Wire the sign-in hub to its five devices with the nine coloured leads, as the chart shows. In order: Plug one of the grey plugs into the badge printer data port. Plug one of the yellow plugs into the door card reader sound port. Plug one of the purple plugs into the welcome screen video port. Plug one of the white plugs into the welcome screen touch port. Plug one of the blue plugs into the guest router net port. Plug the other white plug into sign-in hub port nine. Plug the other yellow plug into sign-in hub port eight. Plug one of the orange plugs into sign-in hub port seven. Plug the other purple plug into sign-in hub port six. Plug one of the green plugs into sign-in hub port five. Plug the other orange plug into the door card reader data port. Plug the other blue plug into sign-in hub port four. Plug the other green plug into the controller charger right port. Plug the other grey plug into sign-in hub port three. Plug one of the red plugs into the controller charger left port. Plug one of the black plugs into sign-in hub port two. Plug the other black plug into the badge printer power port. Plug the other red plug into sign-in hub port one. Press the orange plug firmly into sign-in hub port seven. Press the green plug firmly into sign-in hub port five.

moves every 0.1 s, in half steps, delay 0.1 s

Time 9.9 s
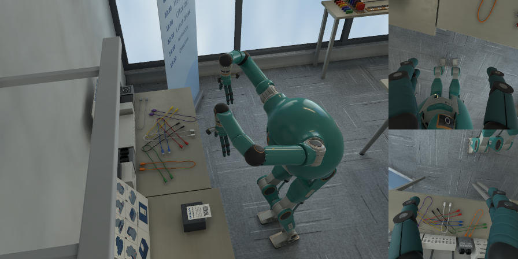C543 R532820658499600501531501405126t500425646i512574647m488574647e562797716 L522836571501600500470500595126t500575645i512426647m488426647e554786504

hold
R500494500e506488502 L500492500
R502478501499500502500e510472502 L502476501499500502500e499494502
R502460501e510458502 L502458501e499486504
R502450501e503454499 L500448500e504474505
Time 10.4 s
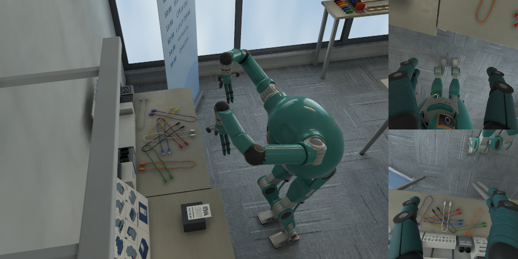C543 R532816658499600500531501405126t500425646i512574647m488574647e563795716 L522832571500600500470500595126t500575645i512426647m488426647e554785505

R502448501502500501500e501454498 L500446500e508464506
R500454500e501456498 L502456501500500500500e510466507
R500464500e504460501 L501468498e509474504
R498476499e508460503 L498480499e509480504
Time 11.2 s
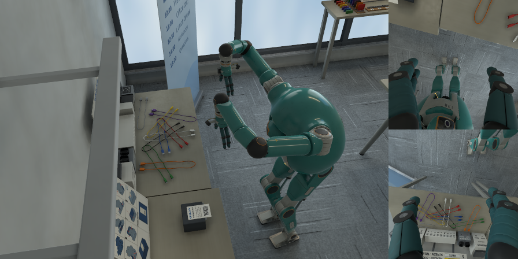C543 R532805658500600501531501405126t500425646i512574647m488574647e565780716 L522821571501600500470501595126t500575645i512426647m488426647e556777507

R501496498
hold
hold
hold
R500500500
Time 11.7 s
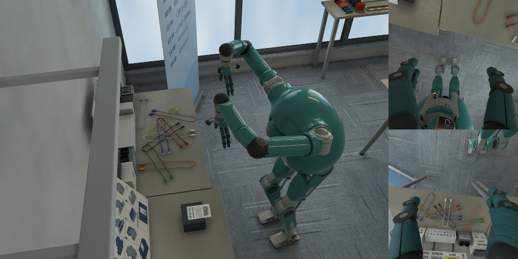C543 R532804658499600501531501405126t500425646i512574647m488574647e565780716 L522820571501600500470500595126t500575645i512426647m488426647e556777507

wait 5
R500500500500482500500t500505500i500495500m500495500 L510500468500504500500
R500500500500462500500t500512500i500488500m500488500 L521500434500510500500e529490437
R501498498499446502500t500511500i500489500m500489500 L532500412500516500500e544482419
R501498498499432502500t500510499i500490499m500490499 L535498405500520500500
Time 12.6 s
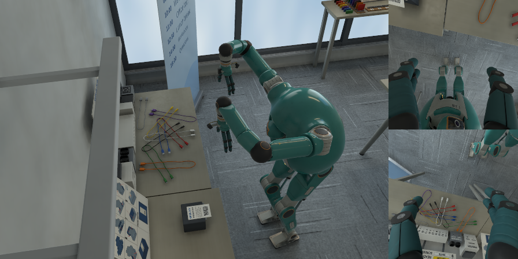C543 R532804658499600500548501412114t500434646i512565647m488565647e565779716 L525820562500600500475500597126t500575645i512426647m488426647e559776500

R500500500500424500500t500507499i500489499m500489499 L534502402500522500500
R499500502499420502500t500506500i500489500m500489500 L534500402498524499500
R500498500499420502500t500506500i500488500m500488500 L537500401498526499500
R500500500500420500500t500507500i500487496m500487496 L538500403500526500500
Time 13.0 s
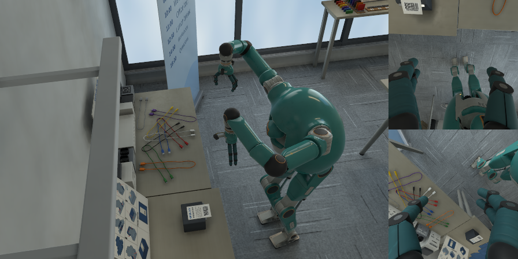C543 R532804658499600499588501453092t500443646i512552647m488552647e565780716 L532820540500600500492500600126t500575645i512426647m488426647e570776481

R500500500500420500500t500508500i500488492m500488492 L540502401500528500500
R500498500499420502500t500508500i500487485m500487485 L542504405498530499500
R500500500499420502500t500509497i500489488m500489488 L545506407498530499500e585502444
R500500500498420499500t500509494i500489493m500489493 L547508408498530499500
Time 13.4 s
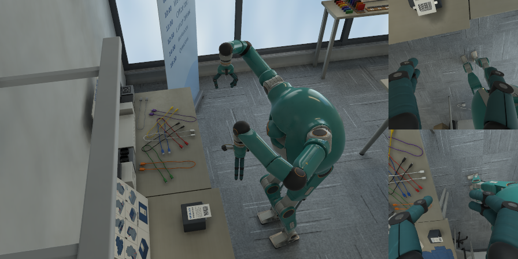C543 R532804658499600498599501512065t500452645i512534635m488534635e564781716 L541821519500600500514500599126t500575645i512426647m488426647e586779466

R500500500498422499500t500509490i500490497m500490497 L551510409498530499500
R500500500500422500500t500513487i500494499m500494499 L554512411500532500500
R500498500500420500500t500511490i500495500m500495500 L558514413500532500500
R500498500500420500500t500508494i500498500m500498500 L560516417498528499500
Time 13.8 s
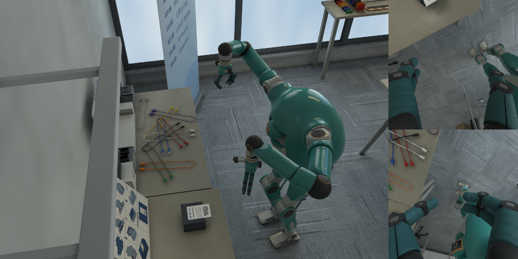C543 R532804658501600498575500566040t500467633i512524631m488524631e564781716 L552823499500600500537500593126t500575645i512426647m488426647e608780455

R500500500500422500500t500506498 L565518421498528499500
R500502500500428500500t500505500 L568520423500526500500
R500500500500442500500t500505500 L570522427500524500500
R500500500500456500500t500503500e504490498 L574524432498522499500
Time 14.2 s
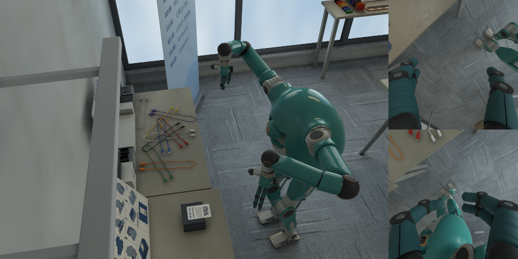C543 R532804658503600499528500596031t500475629i512522631m488522631e563781716 L566827481500600500554500584126t500575645i512426647m488426647e632777452

R500500500500476500500 L571524440498520499500
L563522448500516500500
R500498500 L548518463500510500500
L532512476500506500500
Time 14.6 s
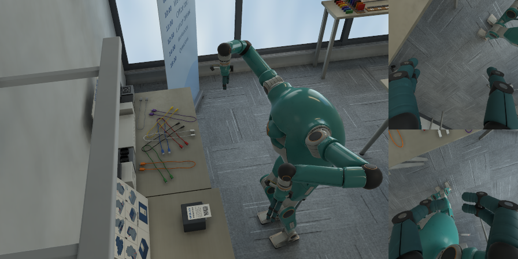C543 R532804658503600500513500599028t500477629i512522631m488522631e564779715 L580832469500600500565500576126t500575645i512426647m488426647e653770458

L516506487
hold
hold
hold
B501499500
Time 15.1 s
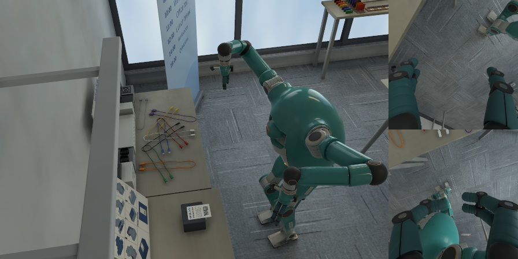C543 R532804658503600500514500599028t500477629i512522631m488522631e564779715 L584834467500600500566500575126t500575645i512426647m488426647e658767461

B506495501
B512490502
B518485503
L494500501498500499500 B524480504
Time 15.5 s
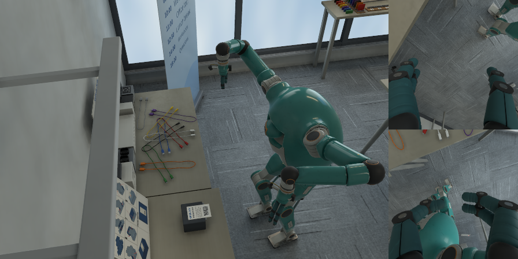C543 R528804659502600500513500599028t500477629i512522631m488522631e560779716 L580834468499600500566500575126t500575645i512426647m488426647e655767462

B530476505
B534472505
L497500501 B537469506
B540467506
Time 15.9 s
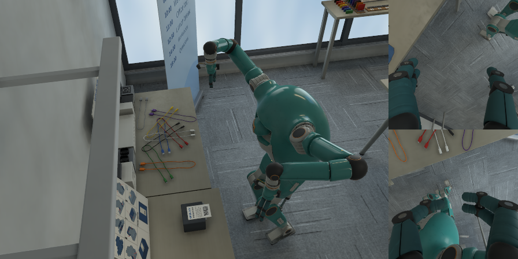C543 R511804664503600500512500599028t500477629i512522631m488522631e544779721 L566834473500600500565500576126t500575645i512426647m488426647e642768468

B542465507
B543464507
B544464507
B543465507
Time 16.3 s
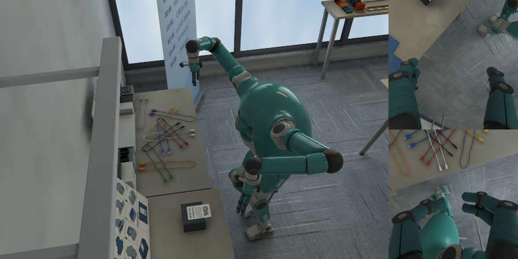C543 R486804671503600500510500600028t500477629i512522631m488522631e519779728 L545834481500600500563500577126t500575645i512426647m488426647e622768477

B541466507
B538469506
B535471505
B531474505
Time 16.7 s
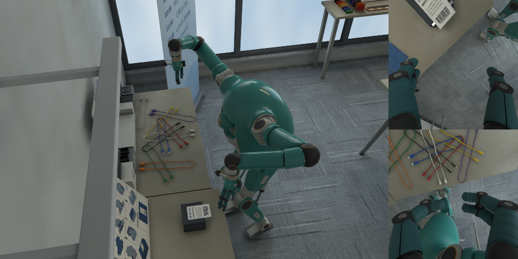C543 R463804676503600500508500600028t500477629i512522631m488522631e494779734 L526834488500600500562500579126t500575645i512426647m488426647e603768485

B526478505
B521483504
B515488502
B509493501
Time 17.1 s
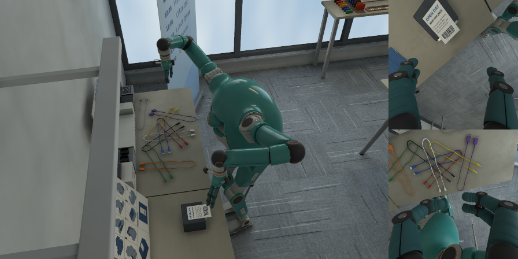C543 R449804679503600500506500600028t500477629i512522631m488522631e478779738 L514834492500600500561500579126t500575645i512426647m488426647e590768491

hold
hold
hold
hold
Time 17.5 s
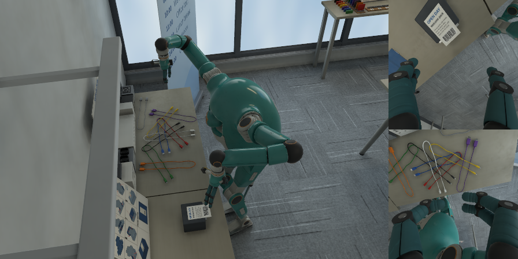C543 R448804679503600500506500600028t500477629i512522631m488522631e475779739 L513834492500600500561500579126t500575645i512426647m488426647e587768491

R497502498498500499500
R497504493498502496500
R501508488496504495500
R500510486495504494500
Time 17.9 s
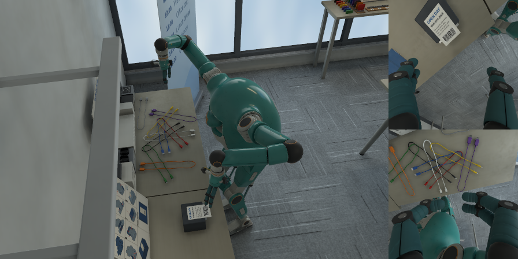C543 R447804678505600499507501600028t500477629i512522631m488522631e475779739 L513834492500600500561500579126t500575645i512426647m488426647e587768492

R498512482491506492500
R497512476491508489500
R497516473489510488500
R496518471487512486500
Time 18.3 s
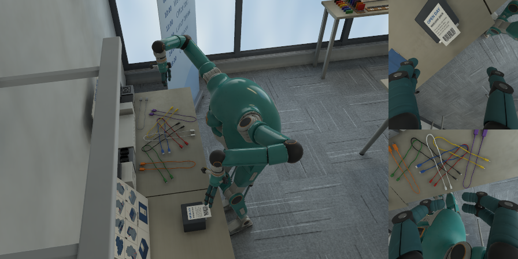C543 R447807673511599492513506599028t500477629i512522631m488522631e474778738 L513834492500600500561500579126t500575645i512426647m488426647e587768492

R496520468487516484500
R495520465485518483500
R492520463485522483500e492500497
R487522462485526480500
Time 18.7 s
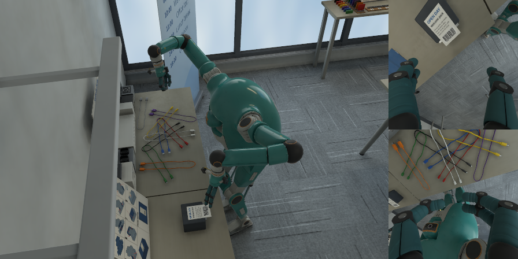C543 R446811666522596480526514596028t500477629i512522631m488522631e474776737 L513834492500600500561500579126t500575645i512426647m488426647e587768492

R483522461483528479500
R479526464483532479500
R473526465485538480500
R465528466486544478500
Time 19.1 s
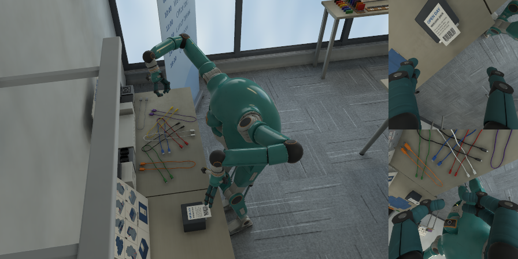C543 R442816657530588463549519585028t500477629i512522631m488522631e472774735 L513834492500600500561500579126t500575645i512426647m488426647e587768492

R456528472485546480500
R448532481485550480500e499498497
R438536488486556481500e502492494
R427538500491562482500e503488495
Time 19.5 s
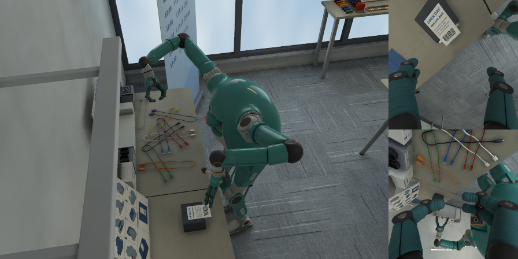C543 R432823651527578443579516559028t500477629i512522631m488522631e472772734 L513833492500600500561500579126t500575645i512426647m488426647e587767491

R419542515493566483500e503490495
R412546532493568485500e505488496
R404548550495572489500
R403552574498576492500
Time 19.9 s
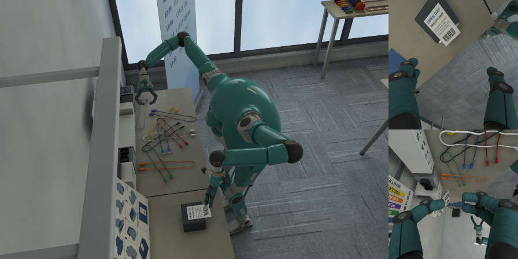C543 R414832655505572430599507513028t500477629i512522631m488522631e472769733 L513834492500600500561500579126t500575645i512426647m488426647e587768491

R403554598502580494500
R403550622504582498500
R403538637499586502500
R411518621490582508500
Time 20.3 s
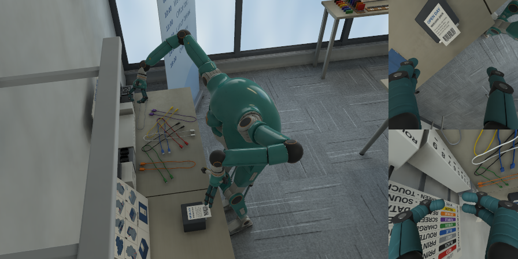C543 R391843678467572439589502454028t500477629i512522631m488522631e474766732 L513834492500600500561500579126t500575645i512426647m488426647e587767492

R427502584483568510500
R443494551480554511500e502506504
R455494537482548509500e499506502
R462500537485546504500e499508504
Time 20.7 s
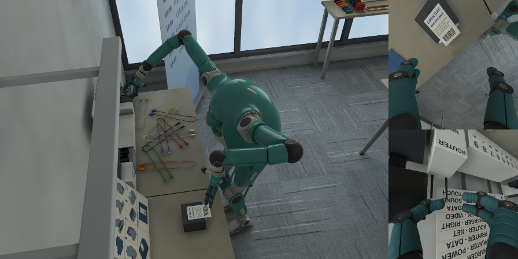C543 R375843695436562453557497418028t500477629i512522631m488522631e475767733 L513834492500600500561500579126t500575645i512426647m488426647e587768492

R471506538486544500500e498512506
R481518545486544495500e498514506
R490530546490542490500
R500536546490540486500e498514506
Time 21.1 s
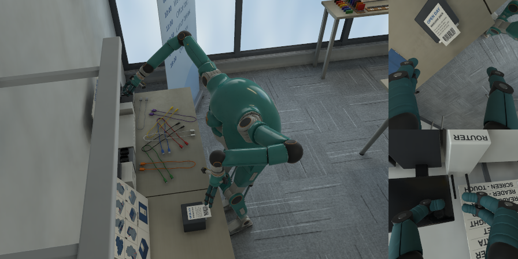C543 R369846705425559471527486405028t500477629i512522631m488522631e475769734 L513834492500600500561500579126t500575645i512426647m488426647e587768492

R511542544491540482500e500512507
R521548539492538477500e498514506
R529552535491536472500e498514506
R534550536489538470500e498516506
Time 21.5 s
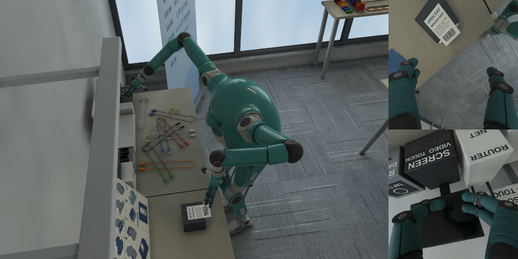C543 R372856714428569488495478403028t500477629i512522631m488522631e474772735 L513834492500600500561500579126t500575645i512426647m488426647e587767492

R537548545488542468500
R535544558487552466500
R533530572488560468500
R527516573488562472500
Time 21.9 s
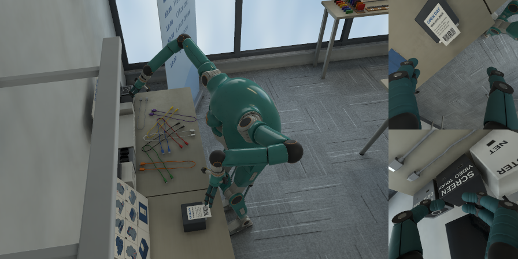C543 R380866726445584503457475414028t500477629i512522631m488522631e473775736 L513834492500600500561500579126t500575645i512426647m488426647e587768492

R525506566488560475500
R524502553489556478500
R525502544490552479500
R527500535489546480500
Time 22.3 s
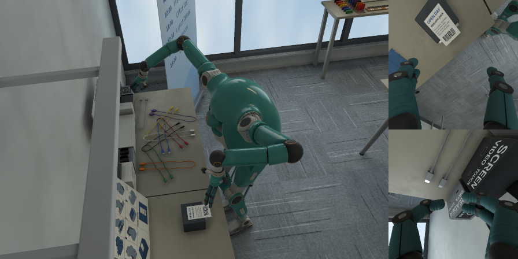C543 R386868740466593513420479444028t500477629i512522631m488522631e472778737 L513834492500600500561500579126t500575645i512426647m488426647e587767492

R526498525491542482500e490506498
R526496515493536483500e491504496
R526494511491538482500
R523494509490534483500
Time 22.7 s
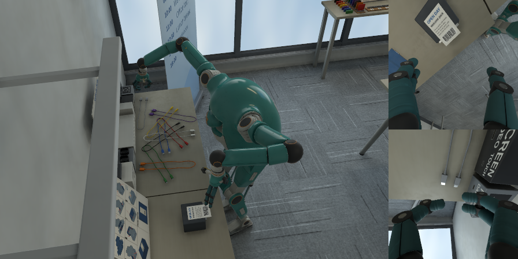C543 R392868745483598514405488470028t500477629i512522631m488522631e471780737 L513834492500600500561500579126t500575645i512426647m488426647e587768492

R518494505492526487500
R514494500492522490500
R513494499494518491500
R510494500496514492500
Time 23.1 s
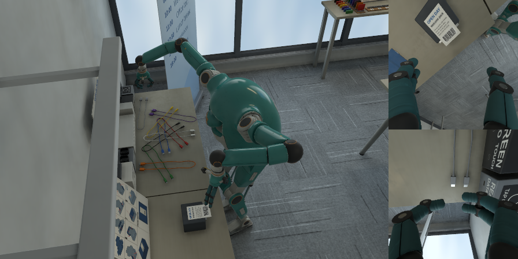C543 R396867746495599509401496490028t500477629i512522631m488522631e469782736 L513834492500600500561500579126t500575645i512426647m488426647e587768492

R507496497497510493500
R504498498498506496500
R503498499
hold
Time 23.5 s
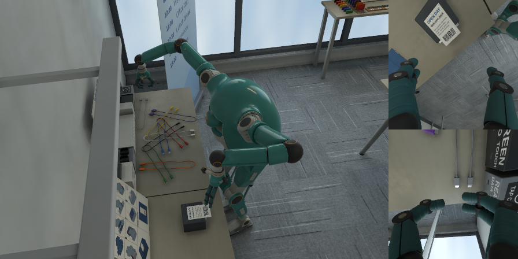C543 R398866745500600507400500497028t500477629i512522631m488522631e469783736 L513834492500600500561500579126t500575645i512426647m488426647e587768492

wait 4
R497500501
hold
hold
hold
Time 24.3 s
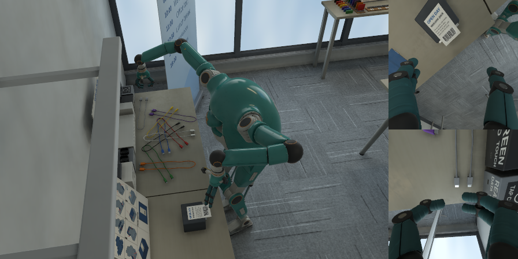C543 R397866745500600507400500497028t500477629i512522631m488522631e469783736 L513834492500600500561500579126t500575645i512426647m488426647e587768492

R500526500
R500552500
R500566500
R502562501
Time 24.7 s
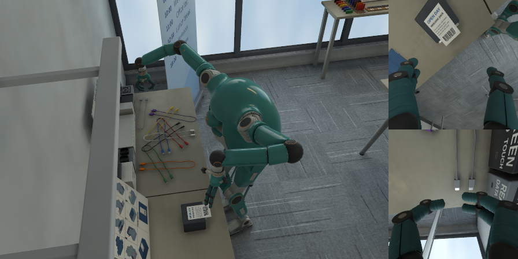C543 R397873745500600507400500497028t500477629i512522631m488522631e467785736 L513834492500600500561500579126t500575645i512426647m488426647e587768492

R502550501
R502536501
R500518500
hold
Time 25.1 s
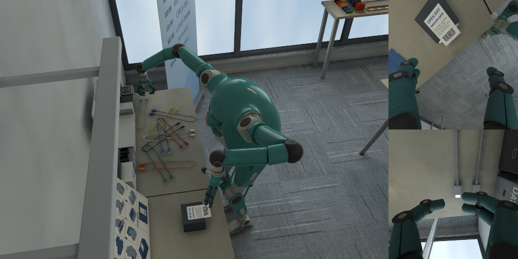C543 R398883745500600507400500497028t500477629i512522631m488522631e465791735 L513834492500600500561500579126t500575645i512426647m488426647e587768492

R500500500
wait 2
R496512478i500499500m500499500
R491526457t500502499i500497499m500497499
R488536450t500500499i500499500m500499500
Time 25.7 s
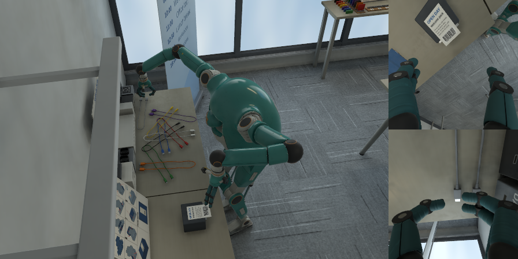C543 R397885742500600507400500497028t500477629i512522631m488522631e464792735 L513834492500600500561500579126t500575645i512426647m488426647e587768492

R489540456t500503499i500497499m500497499
R494538474t500502501i500498500m500498500
R500532493t500501500
R502518511t500501501
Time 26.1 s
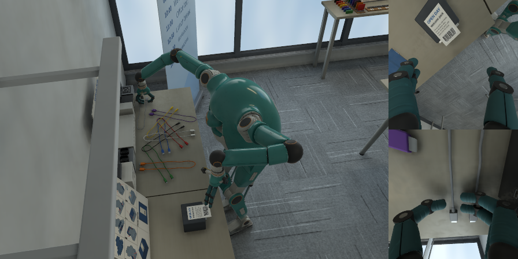C543 R395893734500600507400500497023t500480629i512519630m488519630e461798733 L513834492500600500561500579126t500575645i512426647m488426647e587768492

R500504522t500501500i500498500m500498500
R499504529t500504498i500497500m500496499
R499502529t500500501i500502501m500500501
R499502529t500499501i500503502m500502501
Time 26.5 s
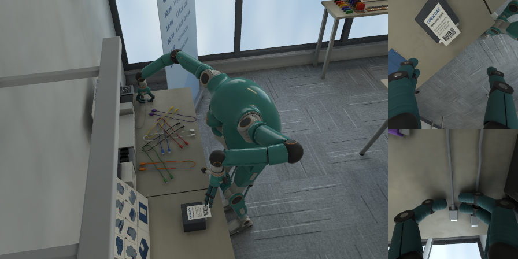C543 R395895739499600507400500497018t500482628i512516629m488517630e461799733 L513834492500600500561500579126t500575645i512426647m488426647e587768492

R499502526i500504503
R499508512
R501512498i500503503m500502500
Ri500504503
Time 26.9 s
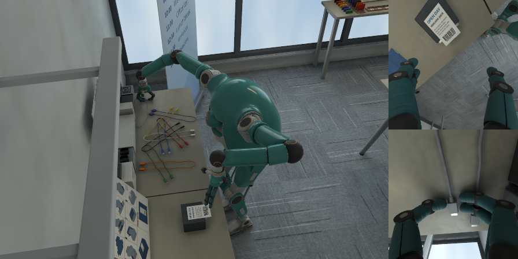C543 R395894743499600507400499497021t500480629i512517629m488519631e461800733 L513834492500600500561500579126t500575645i512426647m488426647e587768492

R501512496499500497500
hold
Rt500499501i500505504
Rm500500501
Ri500506505
hold
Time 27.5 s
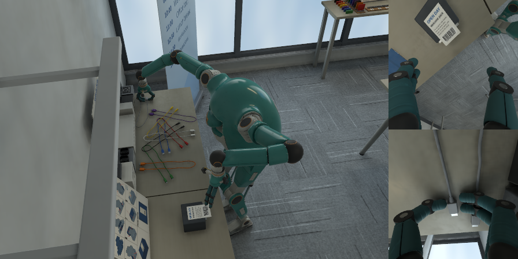C543 R395895743499600507400499497021t500480629i512517629m488519630e461801733 L513834492500600500561500579126t500575645i512426647m488426647e587768491

R504506498499490497500
R506502499499480497500
R506504499501484498500i500506505
hold
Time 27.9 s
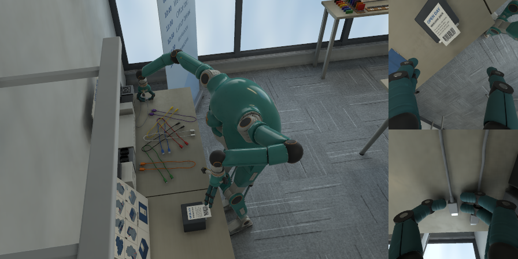C543 R395894743499600507401500489023t500480630i512520631m488520631e461800734 L513834492500600500561500579126t500575645i512426647m488426647e587768492

hold
R501510498t500505499i500497501m500495499
Ri500494500
Rt500505500i500494500m500494500
Rt500503500i500495500m500495500
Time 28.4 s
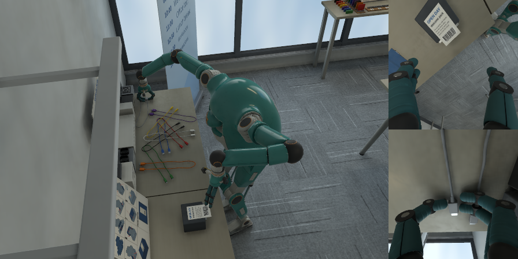C543 R395894743499600507401500488017t500483629i512518631m488517631e462800734 L513834492500600500561500579126t500575645i512426647m488426647e587768492

Rt500497500i500495500m500501500
Ri500496501
Ri500496501
R503504499498500499500i500496501
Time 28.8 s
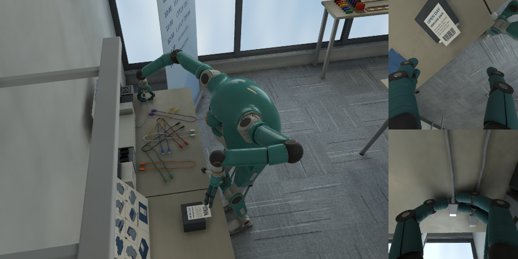C543 R395894743499600507401500488014t500482629i512511629m488516631e462800734 L513834492500600500561500579126t500575645i512426647m488426647e587768492

Ri500496501
Ri500496501
Ri500496501
Ri500496501
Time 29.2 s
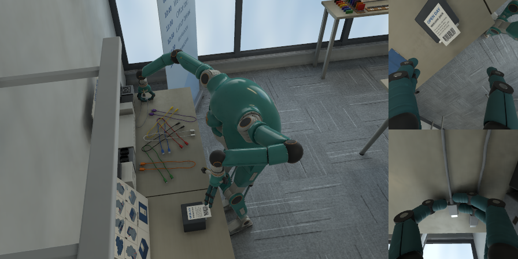C543 R395894743499600506401500488014t500481629i512507630m488516631e462800734 L513834492500600500561500579126t500575645i512426647m488426647e587768492

Ri500496501
Ri500496501
Rt500505499i500500499m500498499
Rt500508498i500499499m500495498
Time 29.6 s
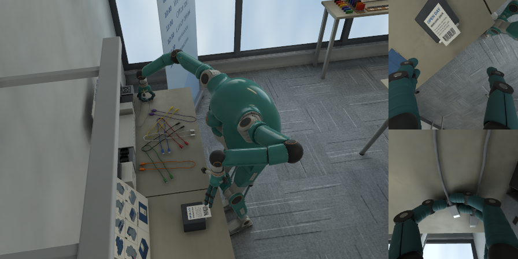C543 R395894743499600506401500488011t500481629i512502630m488517631e462800734 L513834492500600500561500579126t500575645i512426647m488426647e587768492

Rt500509496i500497498m500493497
Rt500507497
Rt500506497m500494498
R500490500t500505498
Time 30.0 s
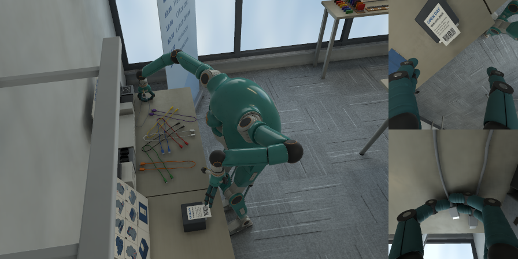C543 R396895743499600507401500488004t500486628i512501629m488514630e462800734 L513834492500600500561500579126t500575645i512426647m488426647e587768492

R500476500m500495499
R500460500t500504498i500497499m500496499
R500454500t500503499i500497499m500498499
R498460499
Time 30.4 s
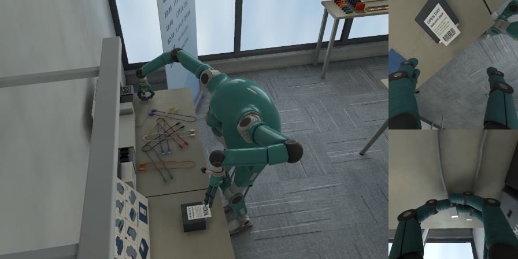C543 R396890743499600507401500488003t500487629i512502630m488513630e463797734 L513834492500600500561500579126t500575645i512426647m488426647e587768492

R498472499i500497499
R500484500m500497499
hold
hold
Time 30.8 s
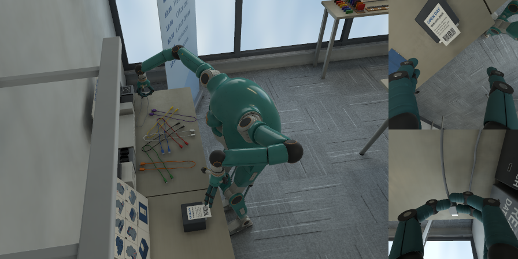C543 R396883743499600507401500488003t500487629i512502631m488513630e464793735 L513834492500600500561500579126t500575645i512426647m488426647e587768492

hold
hold
R518500503
R538502505500504500500
R550504508500506500500
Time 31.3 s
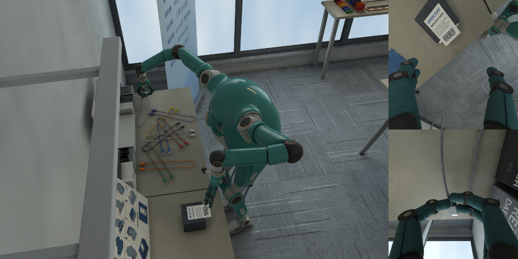C543 R397883743499600507401500488003t500487629i512502631m488512630e465792735 L513834492500600500561500579126t500575645i512426647m488426647e587768492

R551510507500506500500
R537528503500506500500
R520546502500506500500
R508548503
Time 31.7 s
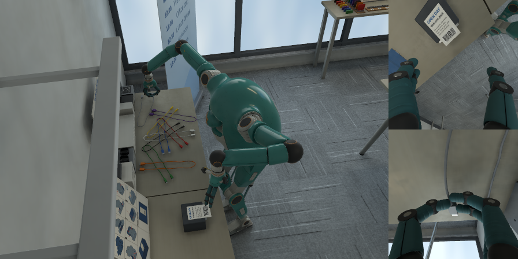C543 R407886744499600507400500492003t500487629i512502631m488512630e469786738 L513834492500600500561500579126t500575645i512426647m488426647e587768492

R502536501500502500500
R500518500
hold
R502504501t500503499i500496498
